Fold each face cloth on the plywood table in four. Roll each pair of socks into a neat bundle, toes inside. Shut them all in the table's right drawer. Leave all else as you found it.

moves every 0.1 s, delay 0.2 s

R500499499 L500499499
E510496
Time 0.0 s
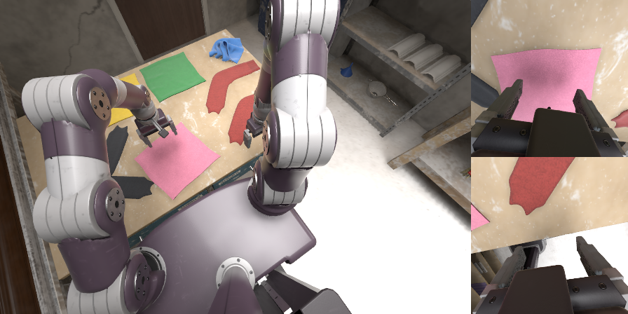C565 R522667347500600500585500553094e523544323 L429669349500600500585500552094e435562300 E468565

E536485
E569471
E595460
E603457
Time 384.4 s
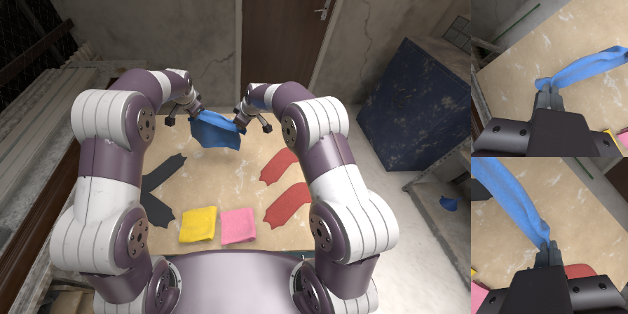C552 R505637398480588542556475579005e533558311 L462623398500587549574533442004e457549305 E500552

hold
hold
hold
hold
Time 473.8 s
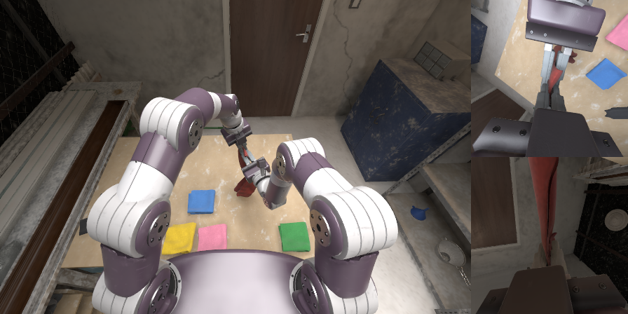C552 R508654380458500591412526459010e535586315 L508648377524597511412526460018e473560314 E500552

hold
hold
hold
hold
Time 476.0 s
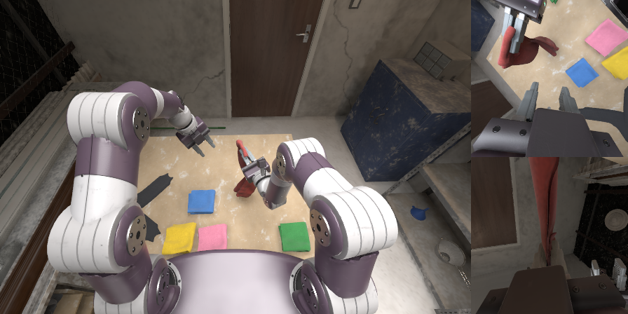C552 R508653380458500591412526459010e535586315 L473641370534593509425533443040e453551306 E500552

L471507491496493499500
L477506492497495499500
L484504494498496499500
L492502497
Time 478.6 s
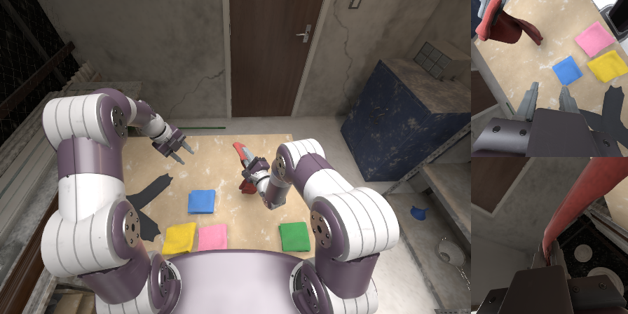C552 R508653380459500591452585478010e535586314 L456646365537593506435531431040e444552306 E500552

R500499499513500472500
R500499498513500473500
R501499498513500473500
R501499499513500473500
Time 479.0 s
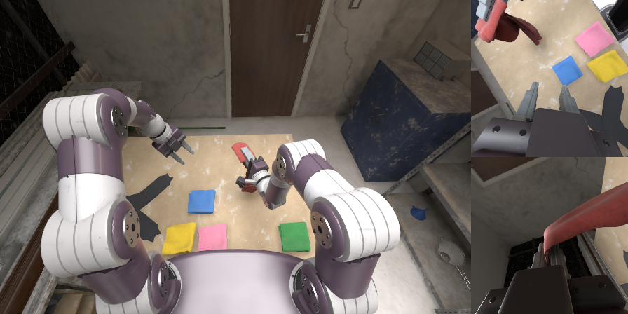C552 R508653380458500591492600496010e535586314 L456646365537593506435531431040e444552306 E500552

R501499499513500473500
R500499499512500473500
R500499499512500473500
R500499499513500472500
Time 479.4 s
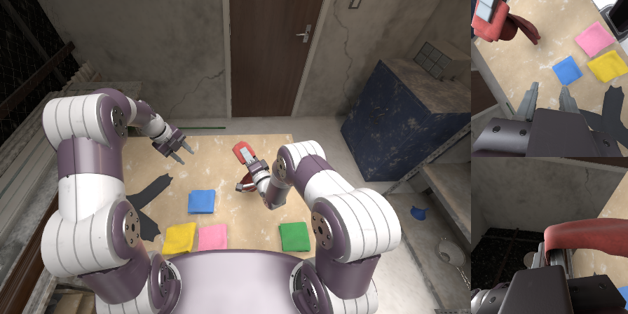C552 R508654380458500591532594515010e536586313 L456646365537593506435531431040e444552306 E500552

R501498499513500472500
R501499498513500473500
R501499498513499473500
R500499499513500473500
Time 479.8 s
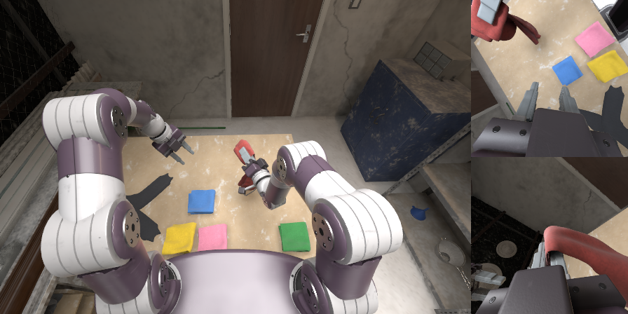C552 R508653380458500591567568530010e536586313 L456646365537593506435531431040e444552306 E500552

R500499499513500473500
R500499499512500473500
R501499499513500473500
R501499499511500476500
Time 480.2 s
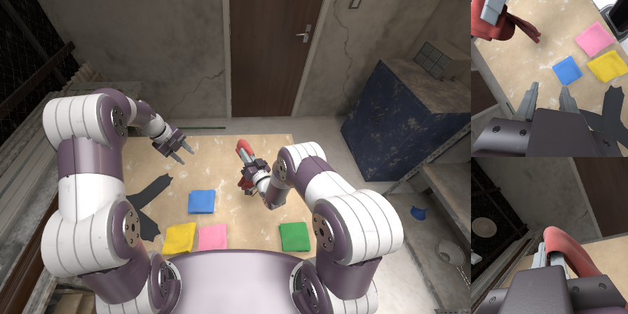C552 R508653380458500591587529540010e536586312 L456646365537593506435531431040e444552306 E500552

R501499499509500481500
R500499498506500488500
hold
hold
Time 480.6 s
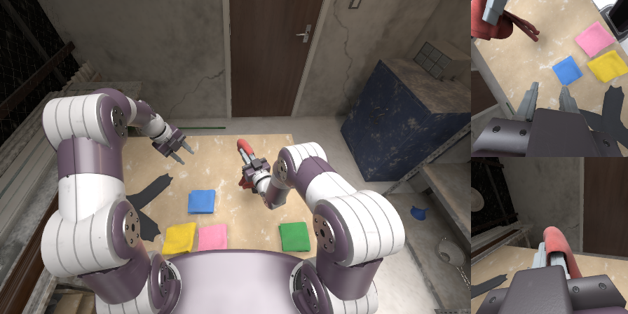C552 R508653380458500591591494542010e536586312 L456646365537593506435531431040e444552306 E500552

R501499499
R501499499500500499500
hold
hold
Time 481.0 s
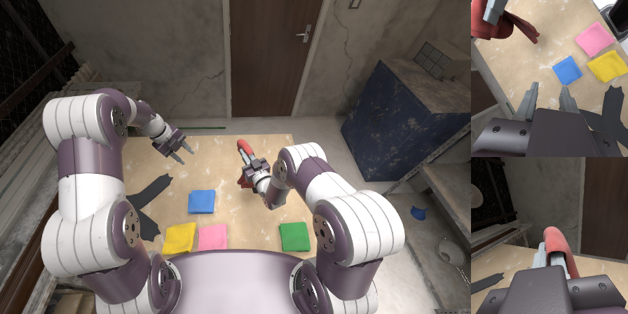C552 R508653380458500591591492542010e536586312 L456646365537593506435531431040e444552306 E500552

hold
hold
hold
hold
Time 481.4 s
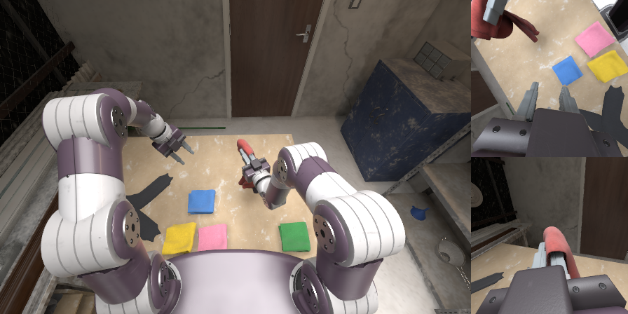C552 R508653380458500591591491542010e536586312 L456646365537593506435531431040e444552306 E500552

hold
hold
hold
hold
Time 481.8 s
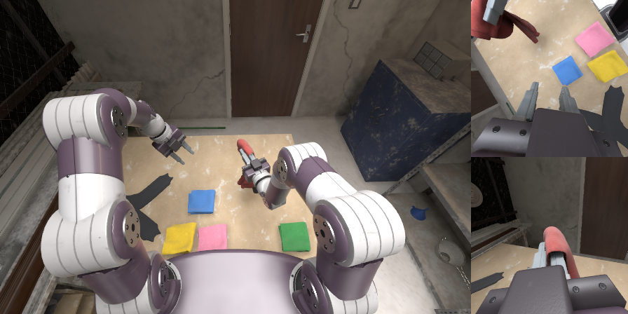C552 R508653380458500591591491542010e536586312 L456646365537593506435531431040e444552306 E500552

hold
hold
hold
hold
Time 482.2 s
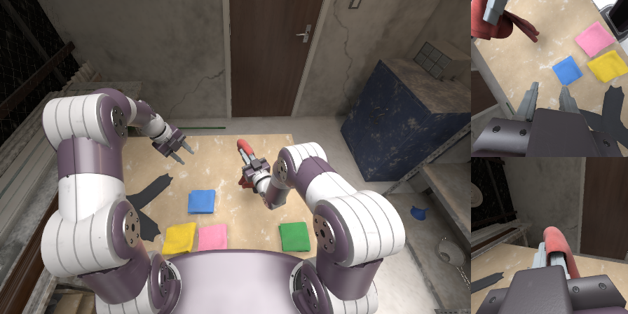C552 R508653380458500591591491542010e536586312 L456646365537593506435531431040e444552306 E500552

hold
hold
hold
hold
hold
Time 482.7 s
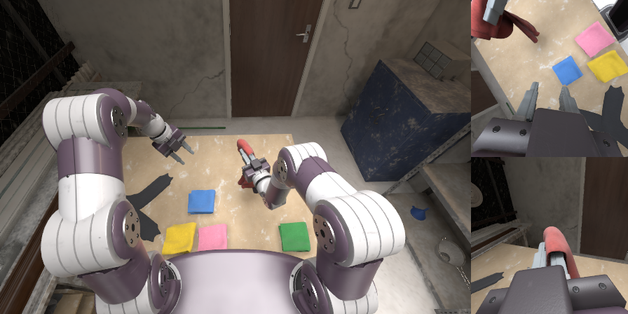C552 R508653380458500591591491542010e536586312 L456646365537593506435531431040e444552306 E500552

hold
hold
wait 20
R500499499501500497500
R500500499503500493500
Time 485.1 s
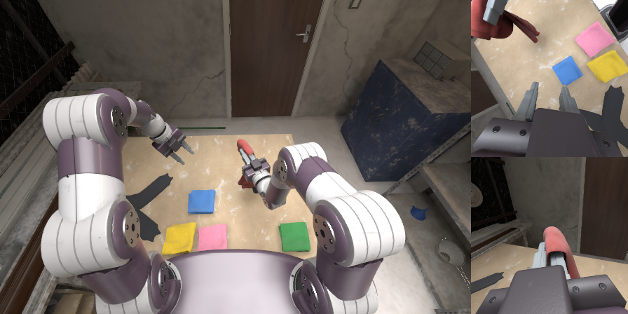C552 R508653380458500591591491542010e536586312 L456646365537593506435531431040e444552306 E500552

R500500499505499488500
R501500499506499484500
R501500499506499483500
R500500498506499483500
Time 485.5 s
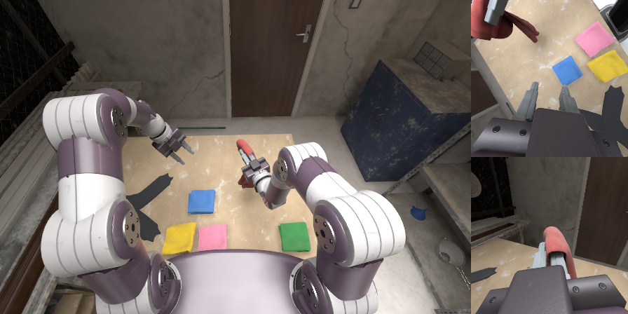C552 R508654380458501591588477541010e536586312 L456646365537593506435531431040e444552306 E500552

R500500498506499483500
R500500499506500483500
R501500499506500483500
R501500498506499483500
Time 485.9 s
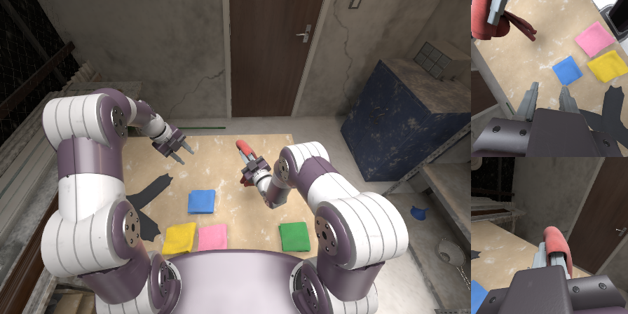C552 R508654380458504590578452539010e536585311 L456646365537593506435531431040e444552306 E500552

R501500498506499483500
R500500499506499484500
R500500499506498484500
R500500499506498483500
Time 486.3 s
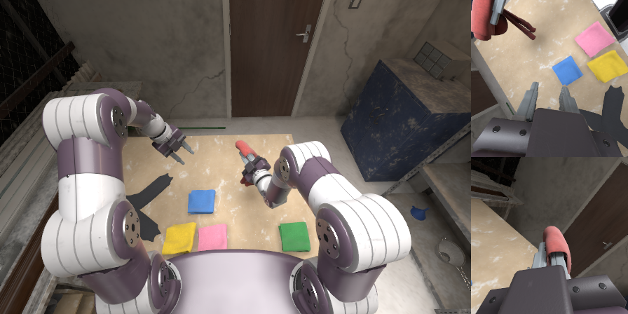C552 R508655380458507591563430534010e536584311 L456646365537593506435531431040e444552306 E500552

R501500500505498483500
R500500500505498483500
R500500499505498483500
R500500499506498483500
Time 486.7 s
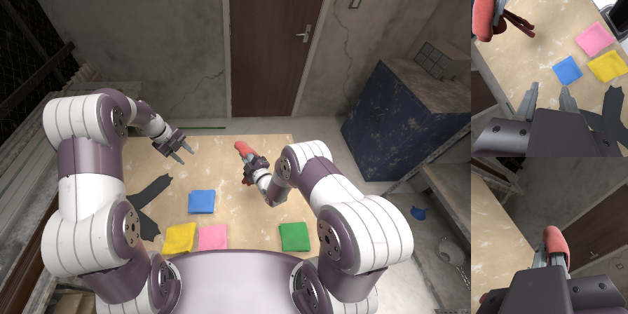C552 R508655381458511590542414530010e536583310 L456646365537593506435531431040e444552306 E500552

R501500500506497483500
R501500500505497484500
R501500500505498484500
R501500500505498484500
